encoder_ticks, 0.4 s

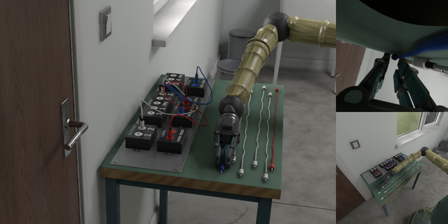R joints 92 32 67 102 11 -12 72, 747 158 32, 13 94 -31, -99 14 0, 20. Torso joints 512. Camera 845 1581 802, 5 -91 -40, -100 -6 2
3096,2408,2813,3204,2173,1913,2871,20,512

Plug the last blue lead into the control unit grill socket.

3091,2408,2816,3202,2172,1914,2867,20,512
